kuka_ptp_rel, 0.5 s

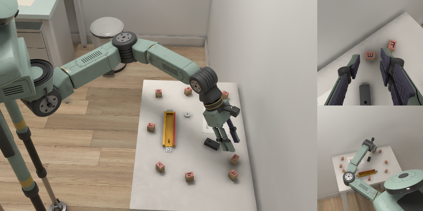R joints -25 95 82 92 90 64 -10, 802 -319 92, 29 -49 -82, -86 -51 1, 38. Torso joints 588. Base. Camera 313 -937 1052, 24 65 -72, 94 -34 0

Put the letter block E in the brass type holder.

PTP_REL {A1 0.65, A2 -1.29, A3 1.50, A4 -0.52, A5 1.23, A6 -1.34, A7 0.71}
